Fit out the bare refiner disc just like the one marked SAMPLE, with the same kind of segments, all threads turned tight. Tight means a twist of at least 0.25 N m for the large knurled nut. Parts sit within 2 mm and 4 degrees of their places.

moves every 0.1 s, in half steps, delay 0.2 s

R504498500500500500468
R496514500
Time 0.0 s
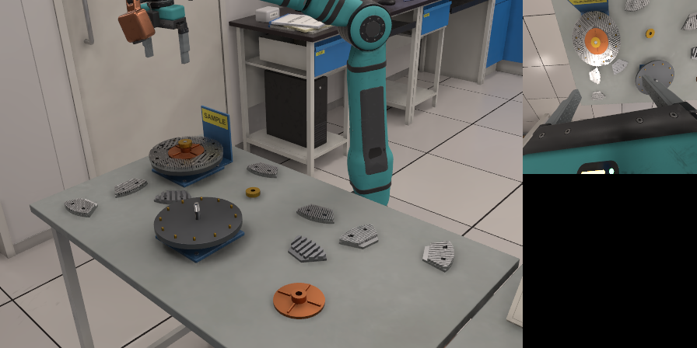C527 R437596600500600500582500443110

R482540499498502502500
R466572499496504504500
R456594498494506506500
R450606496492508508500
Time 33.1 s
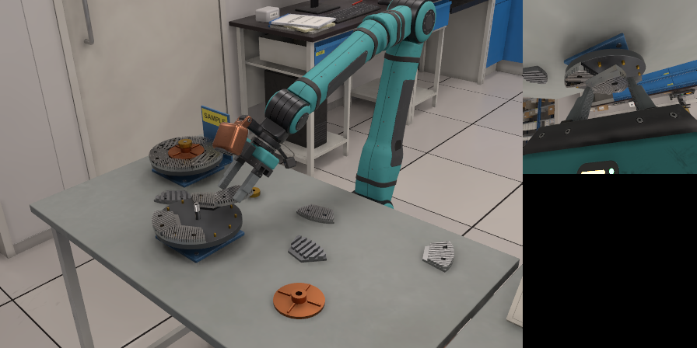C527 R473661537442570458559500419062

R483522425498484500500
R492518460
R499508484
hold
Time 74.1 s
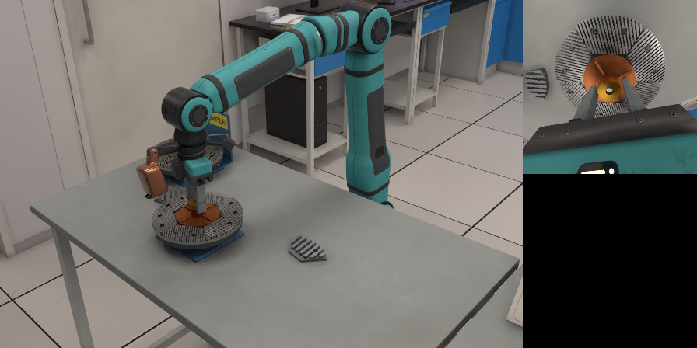C527 R456664534500600500564500423044

R502496502500376500500
R502498500500376498500
R502498500500376500500
R500498500500378500500
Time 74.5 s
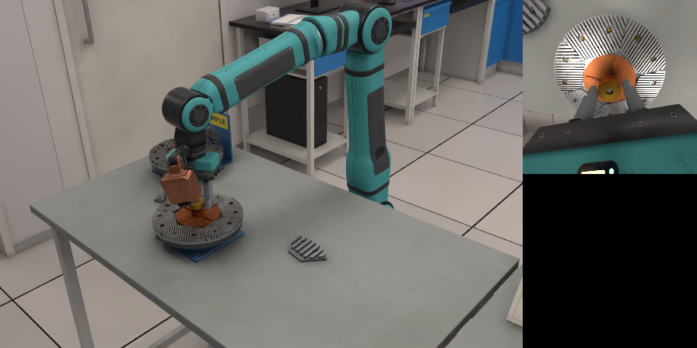C527 R456663534500600500600500491044

R502496502500378500500
R502496502500376500500
R502498502502376500500
R502498500502376500500
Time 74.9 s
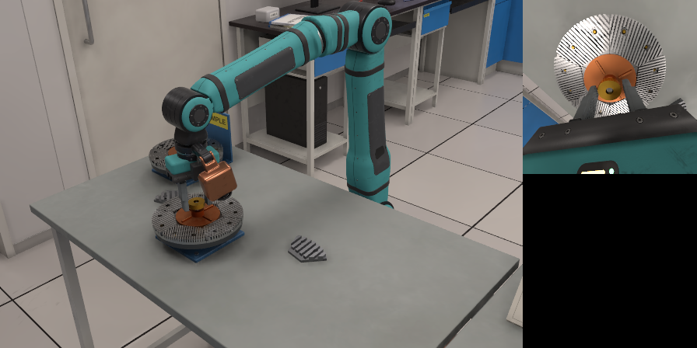C527 R456663534500600500577500564044

R502498500502396498500
R502498500500430498500
R502498502500464500500
hold
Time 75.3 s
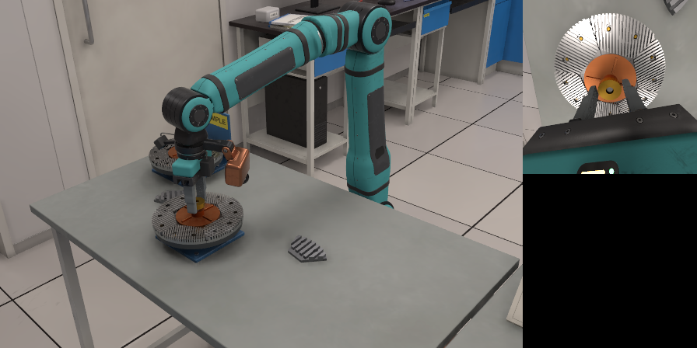C527 R456664534500600500521500598044

hold
hold
R500498500500500500481
hold
hold
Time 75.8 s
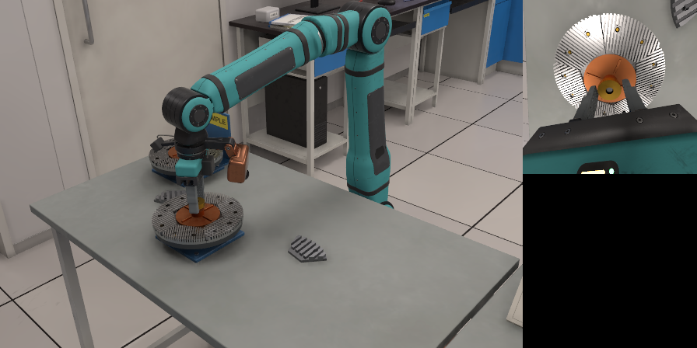C527 R456664534500600500515500599044

hold
hold
hold
R502498500500544500500
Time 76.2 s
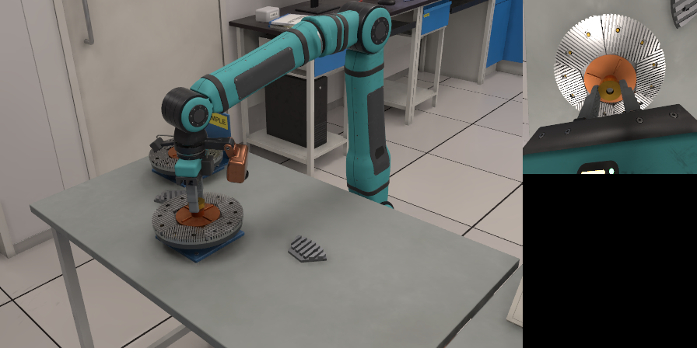C527 R456664534500600500515500599035

R502498500500588500500
R502498500500620500500
R502498500500624500500
R502498500500624500500
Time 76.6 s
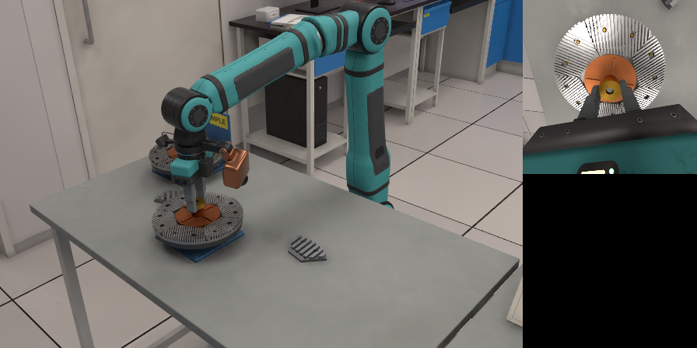C527 R456664534500600500563500578035

R502498500500624502500
R502498500500624502500
R502498500500624502500
R504498500498624502500
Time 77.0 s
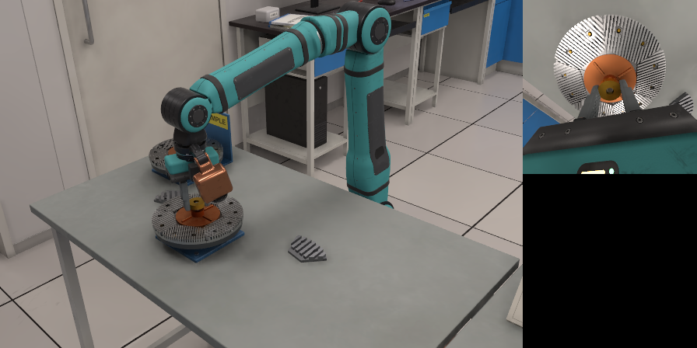C527 R456664534500600501598500520035

R504498500498624502500
R504498500498624502500
R504498502500624502500
R504498502500624502500
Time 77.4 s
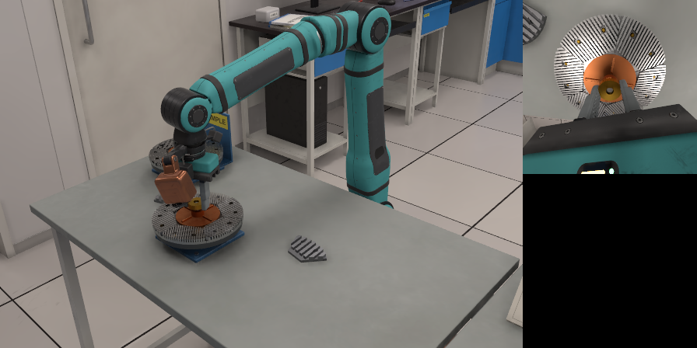C527 R456664534500600500583500445035

R504498502500624502500
R504498500500624502500
R504498500500624500500
R504498500500624500500
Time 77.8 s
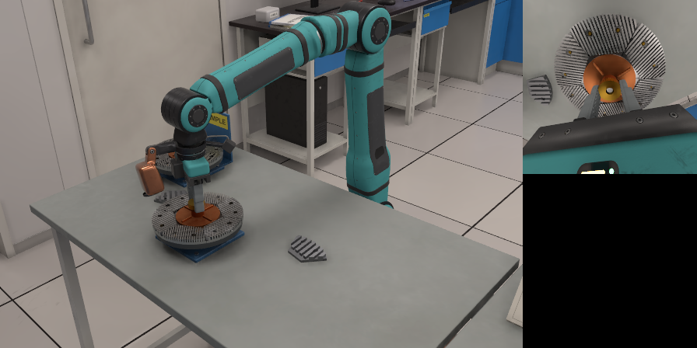C527 R456664534500600500520500402035

R504498500500624500500
R504498500500624500500
R504498500500624500500
R504498500500624500500
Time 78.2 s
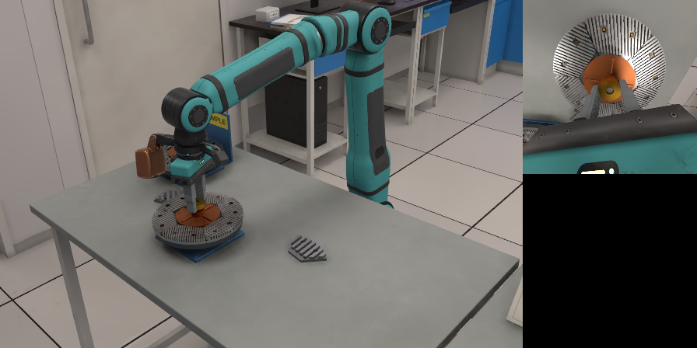C527 R456664534500600500444500417035

R504498500500624500500
R504498500500624500500
R504498500500624500500
R504498500500624500500
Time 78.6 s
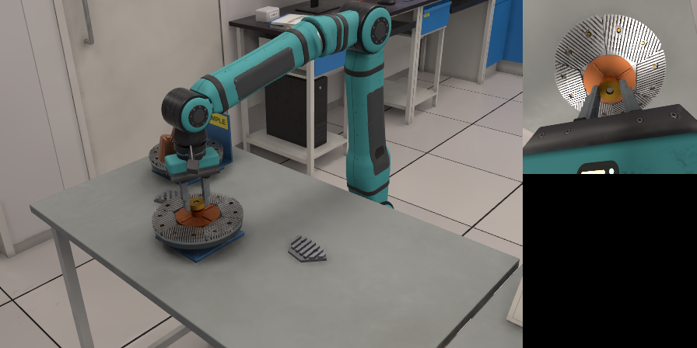C527 R456664534500600500400500490035

R504498500500618500500
R504498500500588500500
R502498500500552500500
R502498500500522500500
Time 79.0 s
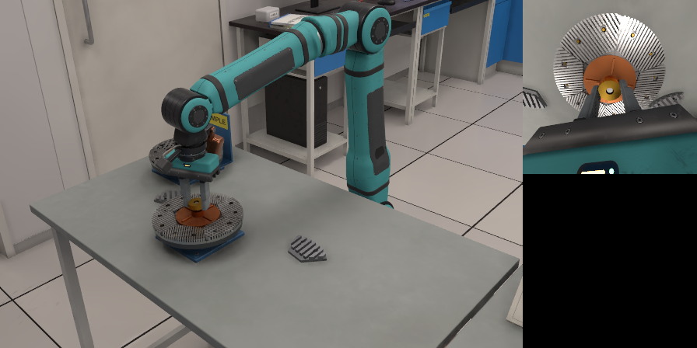C527 R456664534500600500416500554035

hold
hold
hold
R504498500500500500510
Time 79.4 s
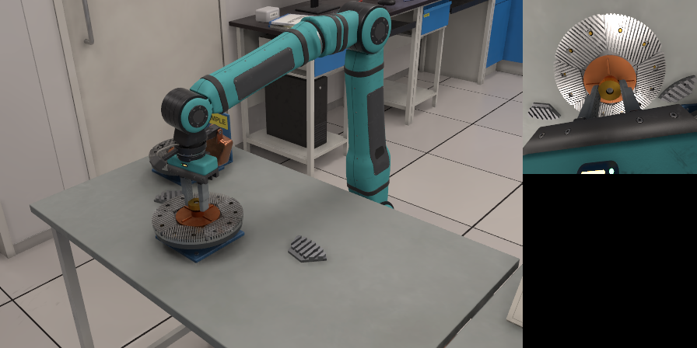C527 R456664534500600500419500559035

R504498500500500500509
hold
hold
R502496502500474500500
R500496502500430500500
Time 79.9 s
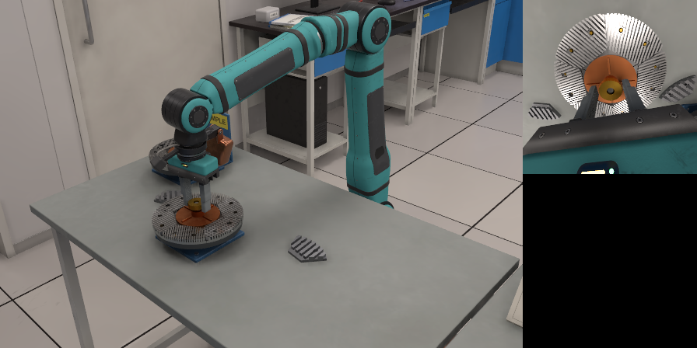C527 R456664534500600500419500559044

R500496500500390500500
R502498500500372500500
R502498500500368500500
R502498502500368500500
